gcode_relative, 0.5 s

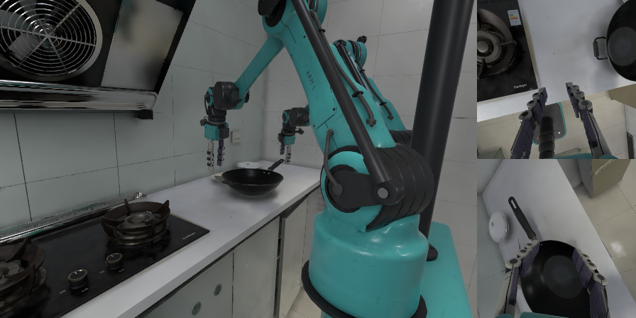R 559 -658 202, 27 -42 -87, -66 57 -48, 70. L 606 -142 244, 17 -16 -97, 2 -99 17, 42. Camera -8 559 458, 57 -79 -20, -81 -59 2

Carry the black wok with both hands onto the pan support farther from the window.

T1 G91 G1 X47.2 Y-61.5 Z-30.4 A-11.0 B-0.1 C16.4 S70.0
T2 G91 G1 X30.6 Y-79.8 Z-37.3 A-4.4 B-4.4 C0.8 S41.9
